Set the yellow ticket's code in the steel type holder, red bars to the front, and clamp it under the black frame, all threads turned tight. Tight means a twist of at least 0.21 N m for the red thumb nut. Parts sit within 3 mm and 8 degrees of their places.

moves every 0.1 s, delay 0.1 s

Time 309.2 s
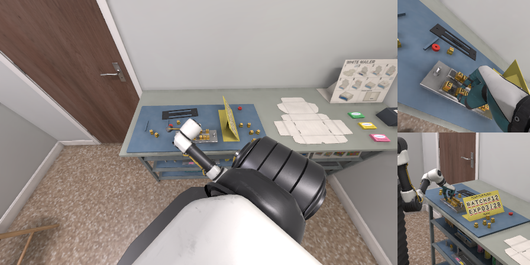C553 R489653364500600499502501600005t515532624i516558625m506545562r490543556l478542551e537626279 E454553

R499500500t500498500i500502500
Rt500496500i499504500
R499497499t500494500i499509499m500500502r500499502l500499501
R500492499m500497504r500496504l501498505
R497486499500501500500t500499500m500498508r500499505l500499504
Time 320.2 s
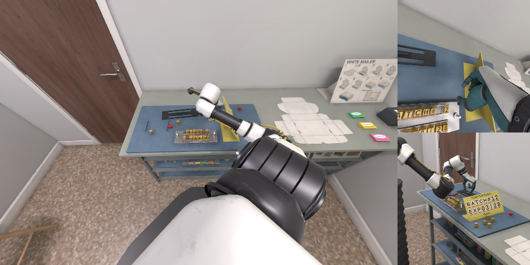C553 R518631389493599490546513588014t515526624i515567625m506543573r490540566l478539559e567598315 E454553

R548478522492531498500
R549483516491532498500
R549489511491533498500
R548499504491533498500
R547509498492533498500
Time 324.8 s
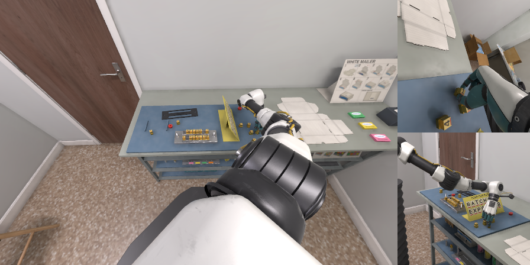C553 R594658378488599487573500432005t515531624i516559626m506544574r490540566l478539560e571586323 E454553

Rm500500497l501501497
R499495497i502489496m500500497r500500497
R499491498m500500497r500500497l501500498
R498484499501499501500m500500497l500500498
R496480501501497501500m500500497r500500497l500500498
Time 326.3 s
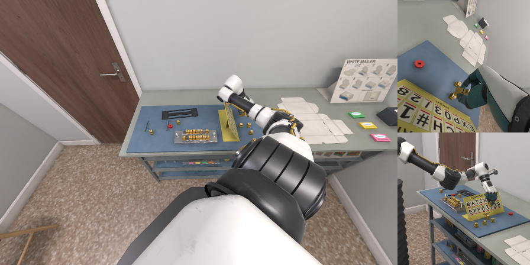C553 R565637398500600494600501510004t515533624i516559625m507545563r490541556l478542551e572585323 E454553

R457458516509473494500
R457458512509473493500
R458468503507473492500
R457481493503474492500
R456499480498473491500
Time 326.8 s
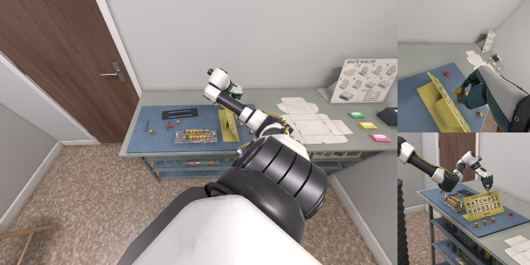C553 R545619404511599509584486552004t515533624i516559625m507545563r490543555l478542551e567590323 E454553

R455512472495472491500
R457522468492471492500
R460526468491471495500
R462531469490470497500
R463534470490470499500
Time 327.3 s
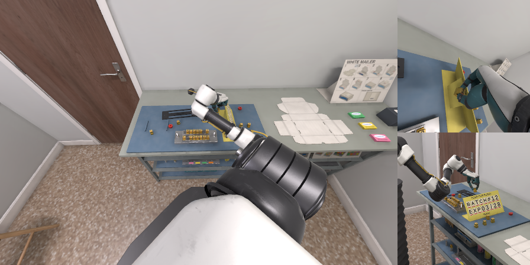C553 R527626393519598506553484583004t515533624i516559625m507545563r490543555l478542551e559606313 E454553

R463535469490469500500
R465533469491470501500
R471528472493475501500
R479523478495482501500
R487515486498489501500
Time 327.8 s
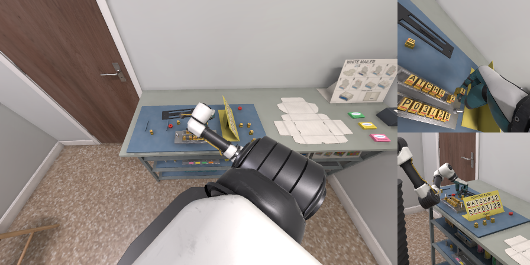C553 R510643378518598500505499600004t515533624i516559625m507545563r490543556l478542551e556615299 E454553

R493509493499494501500
R496503497
hold
R499499499
R499499499500500500500
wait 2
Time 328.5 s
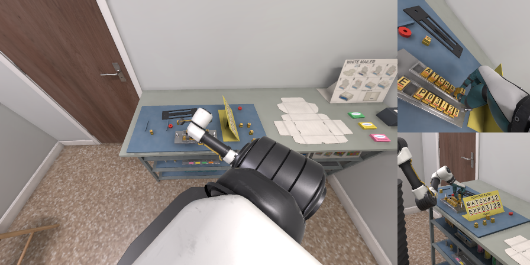C553 R508647375517598500497500600004t515533624i516559625m507545563r490543555l478542551e555618294 E454553

hold
hold
R500499501
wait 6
R499501499500501500500
R498503499501503500500
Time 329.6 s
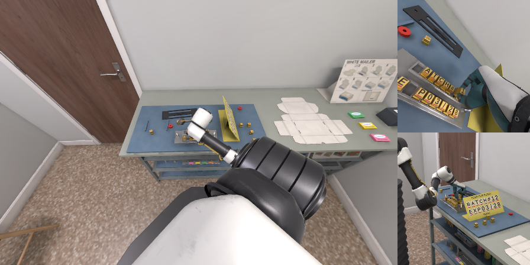C553 R508647375517598500497500600004t515533624i516559625m507545563r490543556l478542551e555617294 E454553

R498505499
R498506499
R499507499
R500507499
R500505500
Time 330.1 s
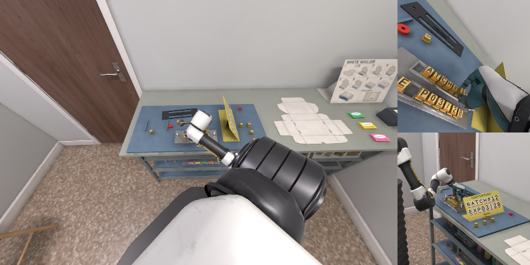C553 R507651375517598501500499600004t515533624i516559625m507545563r490543556l478542551e553619292 E454553

R499503500
R499501500
hold
R499499499
hold
hold
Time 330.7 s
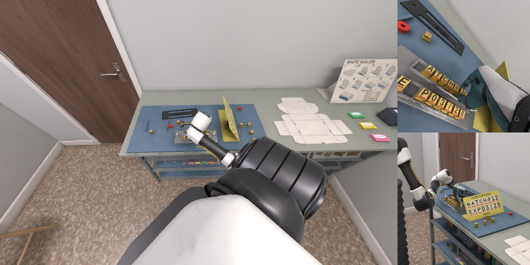C553 R507653375517598501500499600004t515533624i516559625m507545563r490543555l478542551e553619292 E454553

R499500499
R499501499t502510497i501492497
R499502499t500503499i500497499
Rt500499500i500501500
Rt500496500i500503500
Rt500495500i500505500
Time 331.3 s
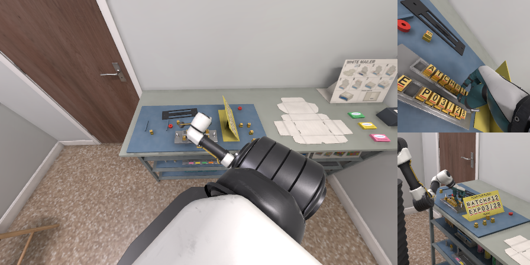C553 R507654375517598501500499600006t515532624i516560625m507545563r490543555l478542551e552620291 E454553

R499495500t500494500i499507500m500498503r500498504l501498503
R499490500t500497500i499505500m500499503l500499503
R495482500m500499507r500498507l501498505
R490477499500499501500r500500504l500499502
R477479500500498503500r500500503l500500502
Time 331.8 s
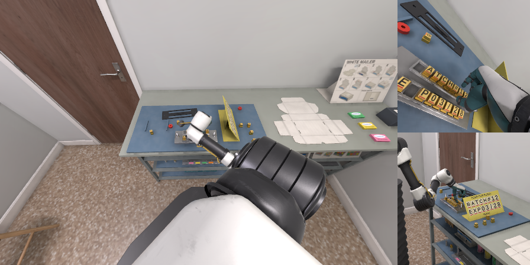C553 R507651375517598501500499600014t515526624i515567625m507544567r490541560l478540554e552619292 E454553

R465485500500496504500m500500502r500500502l500500502
R450493500500494506500m500500502r500500502
R439497501499492507500r500500502
R431498501499491509500m499500502r500500502l500500502
R428498501499491509500m499500502
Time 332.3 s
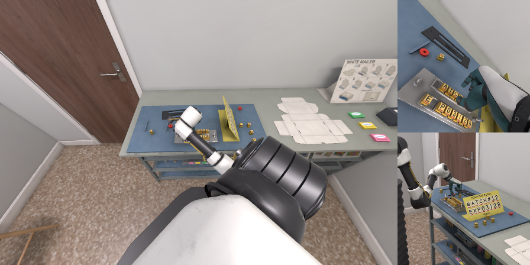C553 R492645375511599501494499600014t515526624i515567625m507543571r490541564l478540558e535623292 E454553

R428499501499491509500m500500502r500499501
R428499501499491509500l501499501
R429498501499491509500
R430499501498491509500
R435502501498492508500
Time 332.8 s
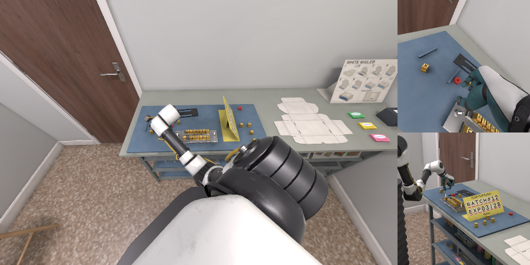C553 R458645376497600499479500598014t515526624i515568625m507543574r490540566l478539560e507621291 E454553

R441506501498493508500
R453513500498494506500
R466518499499496505500
R481518499500498503500
R492513499500499502500
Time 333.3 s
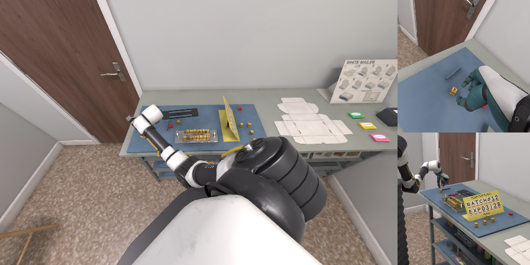C553 R428650377485599494467501594014t515526624i515568625m507543574r490540566l479539560e492614294 E454553

R498505500
hold
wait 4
R501498498
hold
R501498498
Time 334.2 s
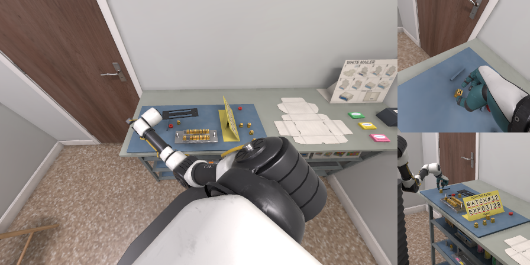C553 R426654377484598494466500594014t515526624i515568625m507543574r490540566l479539560e491614294 E454553

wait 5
R499500500
R499502501500499500500
R499505501
R499507500t500504500i500495500
R499508499501499500500
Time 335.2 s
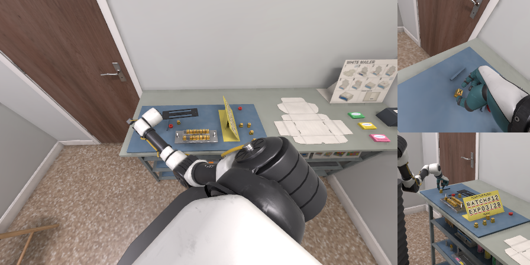C553 R426655378484598494465500594014t515526624i515568625m507543574r490540566l479539560e491614295 E454553

R500507499i500495500
R500505499t500503500i501495500
R500502499t500503500i501495500
Ri501495500
Rt500499500i500499500
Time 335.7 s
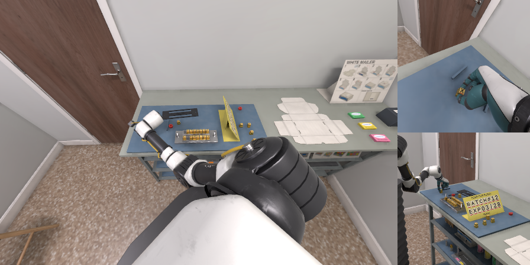C553 R426658378484599494464500593006t515531624i516561625m507543574r490540566l479539560e492614295 E454553

Rt500504499i500495498m500500499r500500499l500500499
Rt501510497i501490496m500500497r500500497l500500497
Rt501513497i502489496l501500497
Rt501512496m500500497r500500497
R501493498t501512496i502489496m500500497r500500497l501501497
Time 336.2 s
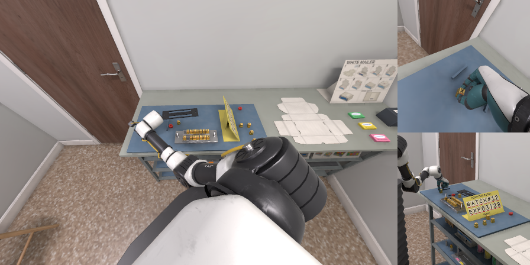C553 R426659378484599494464500593004t515532624i516558625m507543572r490540564l479539557e492614295 E454553

R503488498500501500500m500500497
R512477496500502500500m500500497r500500497
R523468493500504500500m500500497r500500497l500500498
R539462489500506500500
R553462485500509500500m500500497r500501498l500500498
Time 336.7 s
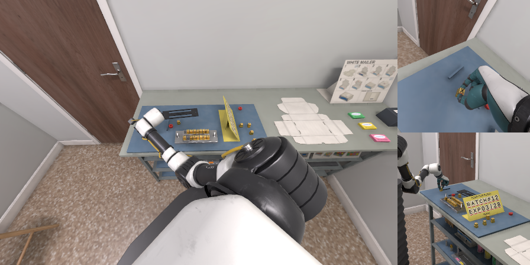C553 R428654377484598494466500594004t515532624i516558625m507544568r490540560l479540554e494615293 E454553

R565471482500511500500
R571480480500512500500
R574490480499512499500m500501498r499501499l500501499
R573495481499512499500
R565500483500510499500
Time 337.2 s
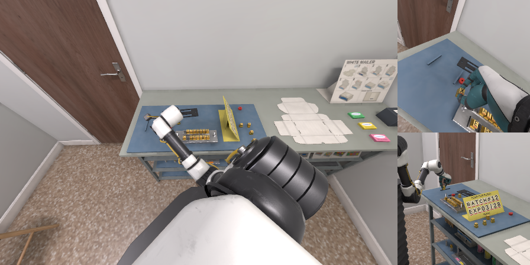C553 R459640369482598498483499599004t515532624i516558625m507544564r490541558l479540552e516624287 E454553

R555504485500509499500t502512497r500501499l500501499
R539511488500507500500
R525516492
R512516496500502500500r500502499
R504512498
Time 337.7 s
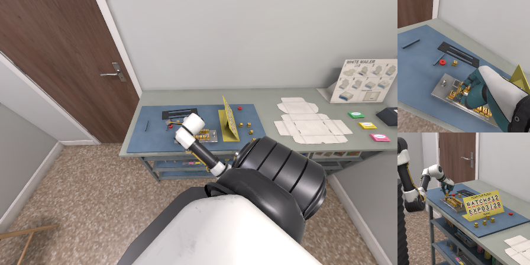C553 R482644363482598500497500600004t515532624i516558625m507545563r490542556l478542551e542625282 E454553

R499506500
hold
R499500500
hold
hold
hold
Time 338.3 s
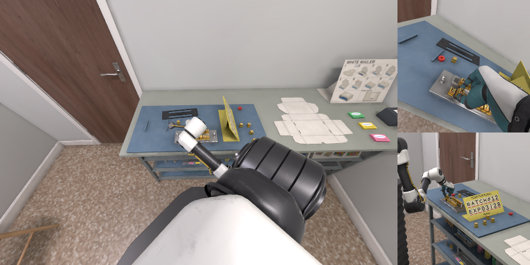C553 R484648363482598500497500600004t515532624i516558625m507545563r490543556l478542551e544624281 E454553

R499498499
hold
R498498499
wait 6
R499500500500502499500
R499503501501503499500
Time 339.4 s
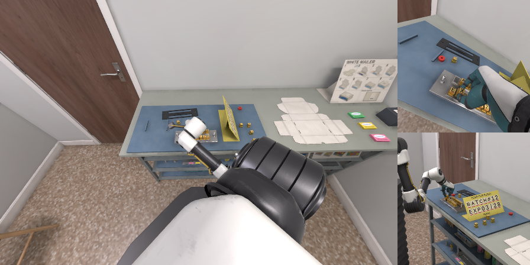C553 R484647363482598500497500600004t515532624i516558625m507545563r490543556l478542551e544625281 E454553

R498506501501503500500
R498507500501502500500
R499507500
R500506500
R500505499
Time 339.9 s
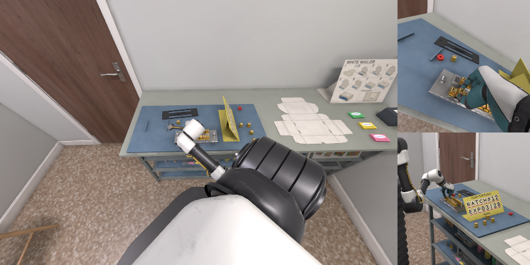C553 R483650364483599501501499600004t515532624i516558625m507545563r490543556l478542551e542625279 E454553

R500505499
Ri501491497
hold
hold
R499501499
R499498499
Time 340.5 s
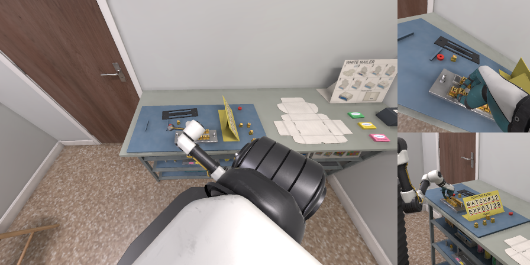C553 R483651364483598502501498600004t515532624i516557625m507545563r490543556l478542551e542625279 E454553

R499496499
R499495499
R499495499
hold
R499497499
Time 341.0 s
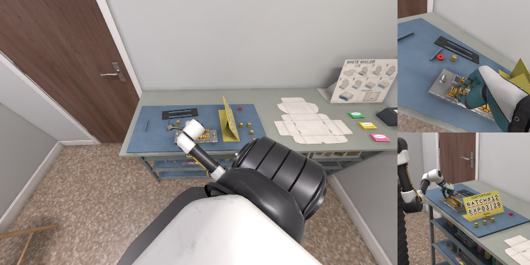C553 R484650363483599502501499600004t515532624i516558625m507545563r490543556l478542551e542625279 E454553

hold
hold
R499498500
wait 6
R500500499499498500500
R500502499499496500500
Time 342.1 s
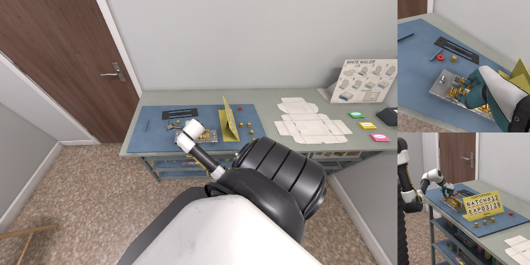C553 R483650364483599502501499600004t515532624i516558625m507545563r490543556l478542551e541625279 E454553

R500502499499496500500
R499502499
hold
R499500498
hold
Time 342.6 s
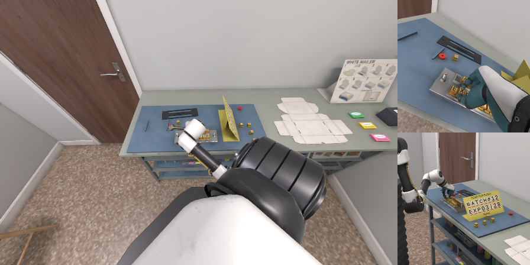C553 R483651363483599500497500600004t516532624i516558625m507545563r490543556l478542551e543625280 E454553

R500500498
R501499499
R501499500
R500499501
R499499501
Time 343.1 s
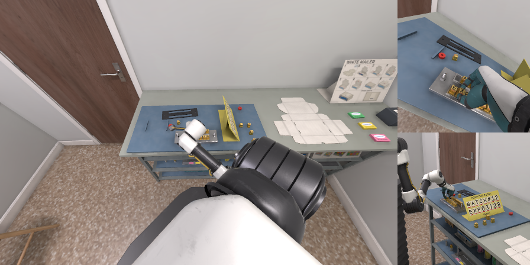C553 R484652363483599500497500600004t516532624i516559625m507545563r490543556l478542551e544625280 E454553

R498499501
R498499500
R498500499
R499501499
R500501499
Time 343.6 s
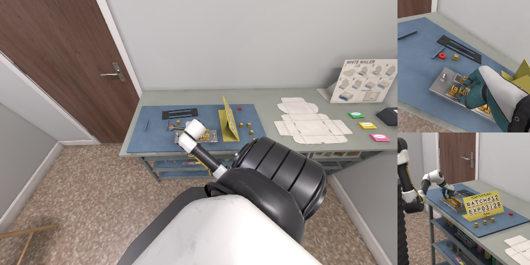C553 R484652364483599500497500600004t516532624i516559625m507545563r490543556l478542551e544625280 E454553

R500501499
hold
hold
hold
R499500499
R499502499t500509497i501492498
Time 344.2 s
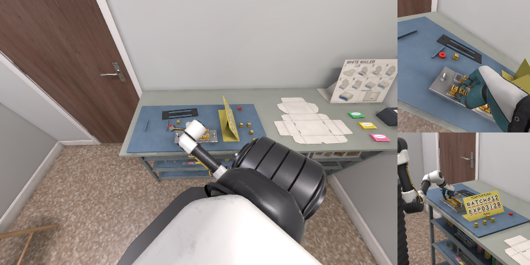C553 R484653363483599500497500600004t516532624i516559625m507545563r490543556l478542551e544625279 E454553

Rt500503499i500497499
R499501500t500499500i500501500
Rt500497500i500503500
R499499500t500495500i499505500
R499494499t500494500i499507500m500501503r500498504l500499504
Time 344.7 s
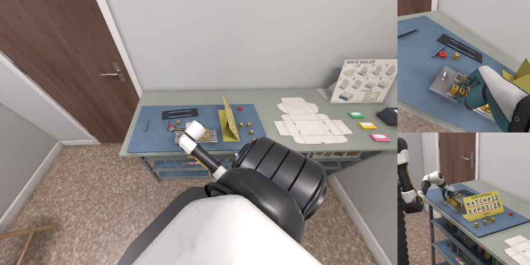C553 R484654363483599500497500600008t515530624i516561625m507545563r490543556l478542551e544625279 E454553

R499489500500501500500t500497500m500499504l500499503
R498483502500503501500i500503500m499499508r500498507l501498506
R495482506500508501500r500499504l500500503
R491487514500516502500m499501504r500500504l500500503
R486493522500524503500m500500502r500500502l500500502
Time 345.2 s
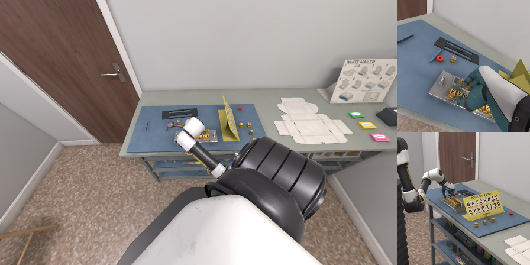C553 R483648365482598501504500600014t515526624i515567625m506544571r490541563l478540556e542625281 E454553

R482498530501533504500m500500502r500500502
R478499536502539505500m500500502r500500502
R476499539503543505500m500500502l501500501
R476499539504544505500m500500502r500499501
R477499536504542504500r500499501
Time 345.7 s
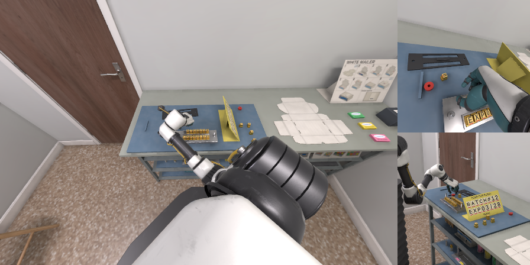C553 R474648382479596515559500581014t515526624i515567625m506544573r490541565l479540559e518624289 E454553

R479501533504539503500l500499501
R483506528504532502500
R486512521504525502500
R492514512503516501500
R497511505
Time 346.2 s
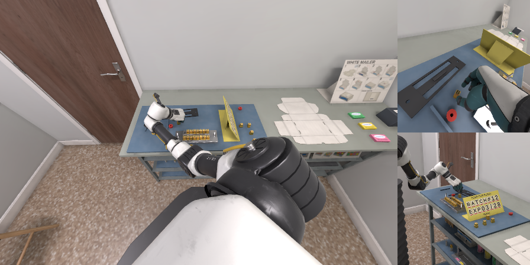C553 R466650395486594530591500541014t515526624i515567625m506543574r490540566l479539560e495611304 E454553

R500506500500503500500
hold
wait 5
R501498499
hold
hold
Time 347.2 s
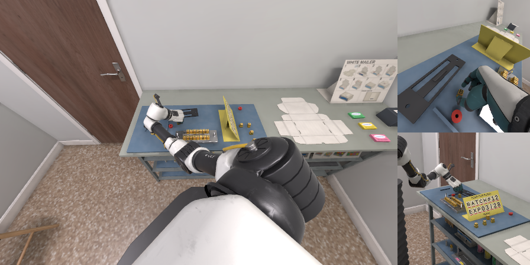C553 R465654397488594532594500534014t515526624i515567625m506543574r490540566l479539560e492608306 E454553

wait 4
R501500499501499500500
R503502499
R503505499
R503507499500499500500t500504500i500495500
R501508498
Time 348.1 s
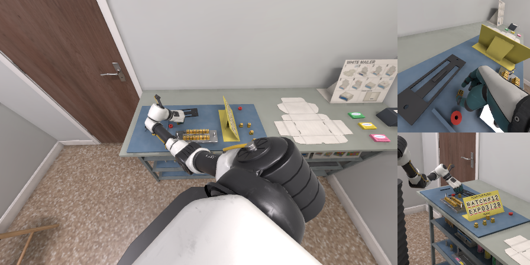C553 R466655397488594533594500535014t515526624i515567625m506543574r490540566l479539560e493608306 E454553

R501507498i500495500
R500504498t499503500i500495500
R500502499t500503500i501495500
Ri501495500
Rt500499500i500498499
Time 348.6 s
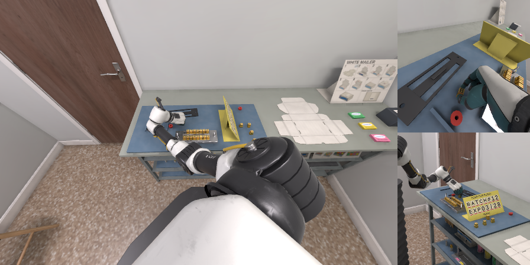C553 R467658397488594532593500535007t515531624i515561626m506544574r490540566l479539560e493609306 E454553

Rt500504499i500494498m500500499r500500499l500500499
Rt501510497i501490496m500500497r500500497l501500497
Rt501513496i502489496
R500497498m500500497r500500497l501501497
R500493498i502489496m500500497r500500497l501501497
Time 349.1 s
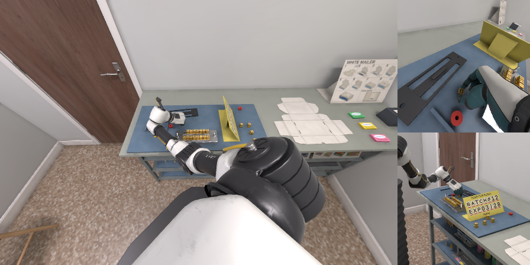C553 R466659397488594532593500536004t515532624i516558625m506544572r490540564l479539557e493609306 E454553

R500489497500499500500m500500497r500500497
R502480495500494500500m500500497r500500497l500500498
R505473492500488500500m500500497r500500497l500500498
R509470487501480500500
R511473482500474501500m500500497r500501498l500501498
